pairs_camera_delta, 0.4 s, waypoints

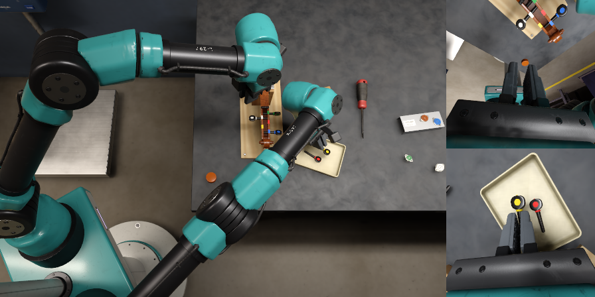R 290 -16 1053, 44 63 64, -68 70 -22, 5. L 67 -139 900, -2 49 87, 54 74 -40, 13. Camera 1041, 0 -32 -95

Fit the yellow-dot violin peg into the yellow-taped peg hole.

R: position x=+50 y=+18 z=-88 rotation rx=-9.9 ry=+9.3 rz=-25.1 grip=-5 | L: position x=+0 y=+0 z=+0
